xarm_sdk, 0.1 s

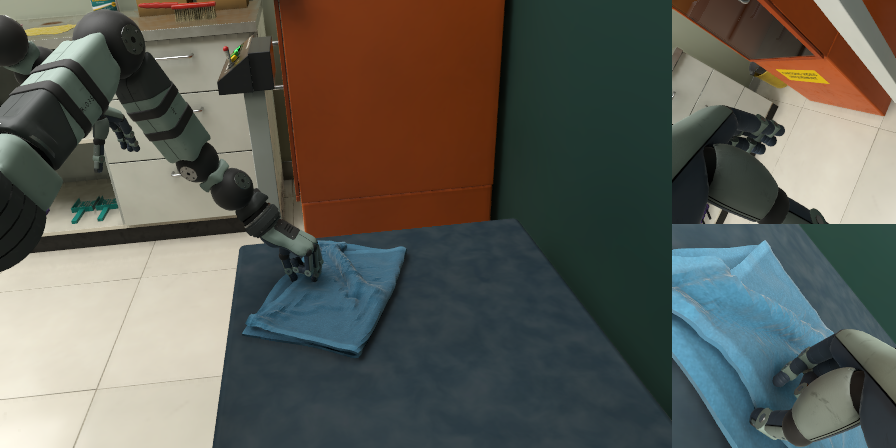R 473 -392 17, 1 -3 -100, 9 -100 3, 13, tips 13 21 105, 13 58 105, 5 36 62, -9 34 56. L 465 -58 227, 0 0 -100, -100 0 0, 81, tips 13 10 103, 18 -89 104, 3 -89 105, -11 -90 102. Camera -308 -758 581, 82 31 -48, 32 -94 -7
right.set_servo_cartesian([472.5, -391.5, 16.7, 178.1, -0.4, 5.3])
right.set_gripper_position(142)
right.move_thumb(12.7, 20.9, 104.7)
right.move_index(12.9, 57.8, 105.2)
right.move_middle(5.2, 36.1, 61.8)
right.move_ring(-8.5, 34.0, 55.5)
left.set_servo_cartesian([464.7, -58.4, 227.1, 179.9, 0.1, -90.0])
left.set_gripper_position(850)
left.move_thumb(12.6, 10.3, 103.3)
left.move_index(17.8, -89.0, 104.3)
left.move_middle(3.4, -89.5, 105.3)
left.move_ring(-10.6, -90.1, 102.1)

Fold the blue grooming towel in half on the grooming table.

right.set_servo_cartesian([472.3, -390.9, 16.9, 178.2, -0.4, 5.3])
right.set_gripper_position(122)
right.move_thumb(12.7, 23.9, 104.7)
right.move_index(12.9, 56.9, 105.2)
right.move_middle(5.4, 36.3, 61.5)
right.move_ring(-8.5, 34.1, 55.6)
left.set_servo_cartesian([464.7, -58.4, 227.0, 179.9, 0.1, -90.0])
